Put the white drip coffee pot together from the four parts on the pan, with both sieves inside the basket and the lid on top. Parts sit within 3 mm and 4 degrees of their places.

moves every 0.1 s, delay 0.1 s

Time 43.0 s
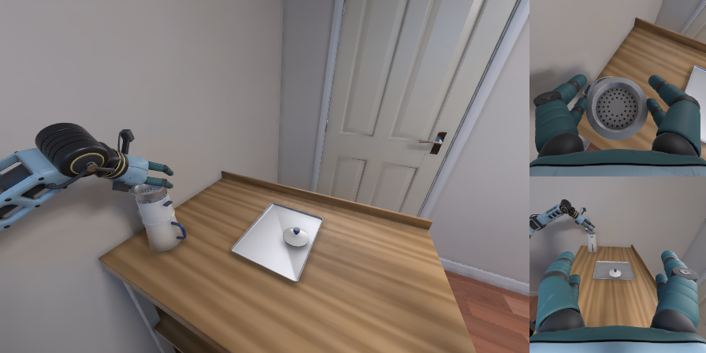C529 R613528305421507561560489579112t519434631i519566631m481566631r481434631e617578234 L427558372501564577600500498081t519548631i519451631m481448630r481550630e381557279 E521529

hold
hold
hold
hold
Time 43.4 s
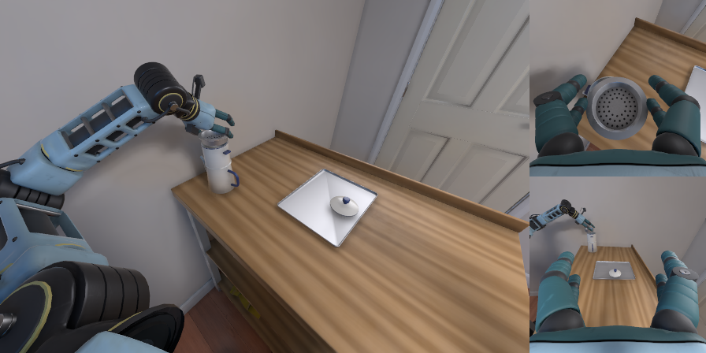C538 R628525278437507577576489564112t519434631i519566631m481566631r481434631e615575208 L462555385518564574597500476081t519548631i519451631m481448630r481550630e395554306 E534538

hold
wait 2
L498499503
L496500508
L494502514
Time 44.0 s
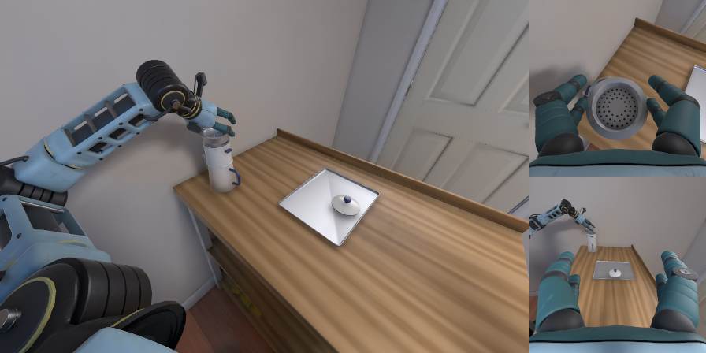C538 R628525278437507577577489563112t519434631i519566631m481566631r481434631e615575208 L462555386519564574597500475081t519548631i519451631m481448630r481550630e395554307 E534538

L493504516499500500500
L494505515
L495505511
L496507506
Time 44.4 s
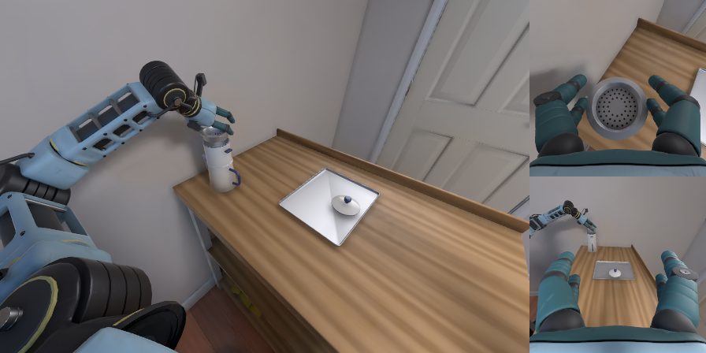C538 R628525278437507578577489563112t519434631i519566631m481566631r481434631e615575208 L460556392519565574597500475081t519548631i519451631m481448630r481550630e396554307 E534538

L498508502
L499510500
L499511499
L499512499
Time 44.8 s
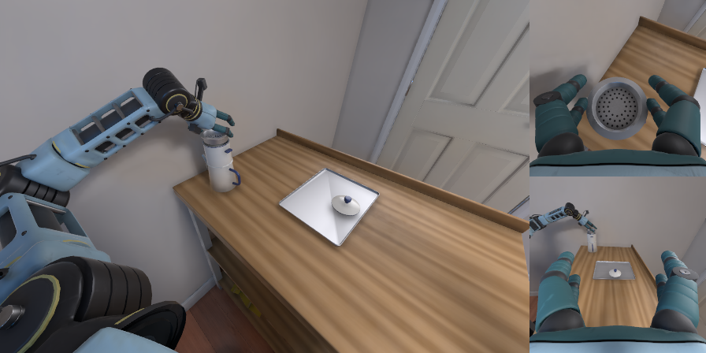C538 R628525278437507577577489563112t519434631i519566631m481566631r481434631e615575208 L460560393519565574597500475081t519548631i519451631m481448630r481550630e395554307 E534538

L499512499
L500510499
L500508499
hold
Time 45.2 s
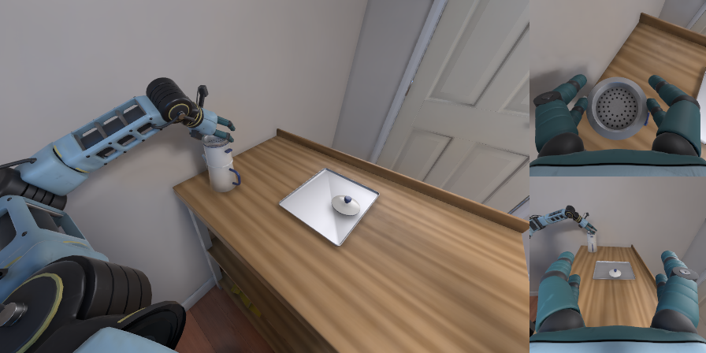C538 R628525278437507577577489563112t519434631i519566631m481566631r481434631e615575208 L460564393519565574597500475081t519548631i519451631m481448630r481550630e395555306 E534538

hold
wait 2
Lt500509501i500496501m500496501r500503501
Lt500515500i500491500m500492500r500508500
Lt500515499i500491500m500490499r500510499
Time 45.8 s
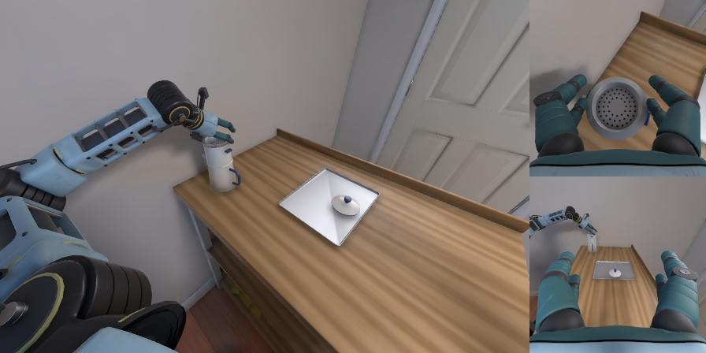C538 R628525278437507577577489563112t519434631i519566631m481566631r481434631e615575208 L460565393519565574597500475085t519551631i519450631m481447631r481551630e395555305 E534538

Lt500516497i500491499m500490498r500510499
Lt500513496i500491499m500492499
Lt500509497i500491498m500494499r500505500
Lt500504498i500492498m500495499r500505500
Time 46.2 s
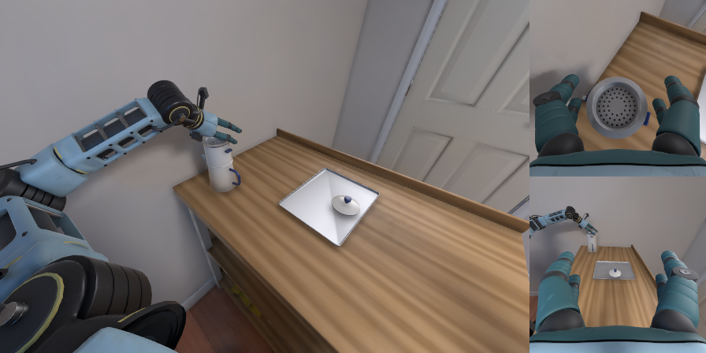C538 R628525278437507577577489563112t519434631i519566631m481566631r481434631e615575208 L460565393519565574597500475112t519573628i519438631m481435630r481563630e395555305 E534538

Li500492498m500494499r500505500
Li500493498r500506499
Li500493498m500494498r500507498
Lr500507497
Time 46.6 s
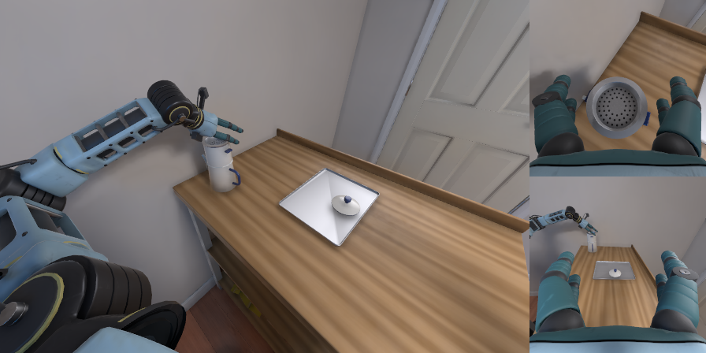C538 R628525278437507577577489563112t519434631i519566631m481566631r481434631e615575208 L460565393519565574597500475112t519575627i519429629m481429629r481568630e395555305 E534538

Li500497499r500505498
Lm500498499
L499497499t500488504i500515504m500514504r500486504
L499485499t500479504i500521504m500520504r500479504
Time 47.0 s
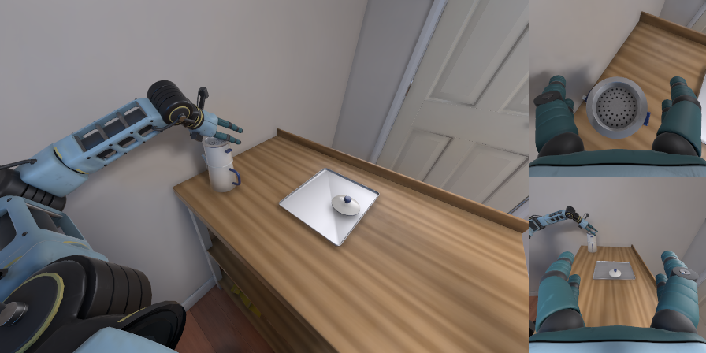C538 R628525278437507577577489563112t519434631i519566631m481566631r481434631e615575208 L460565393519565574597500475112t519575627i519425627m481426627r481575627e395555306 E534538

L502471498500501500500m500518503
L514462494500503500500t500486501i500513501m500514501r500486501
L529461488500505500500t500488500i500511500m500512500r500488500
L544473483500507500500t500488500i500511500m500512500r500488500
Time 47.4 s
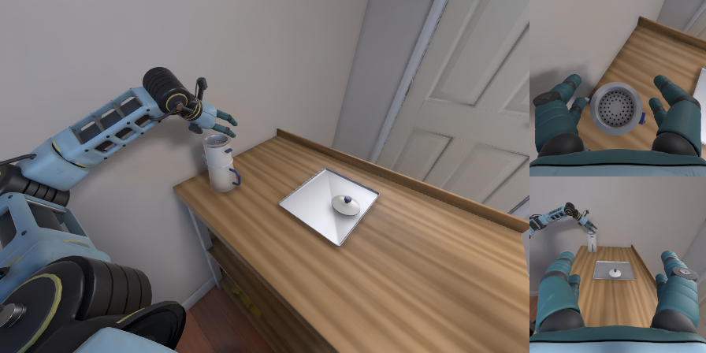C538 R628525278437507578577489563112t519434631i519566631m481566631r481434631e615575208 L461557393520565573597500474093t519554631i519445631m481445631r481554631e396553308 E534538

L553486479500509500500t500488500i500511500m500512500r500489500
L558499477500511500500t500488500i500511500m500512500r500488500e520486518
L559506477500511500500t500488500i500511500m500512500r500488500
L559511477500511500500t500490500i500511500m500512500r500488500
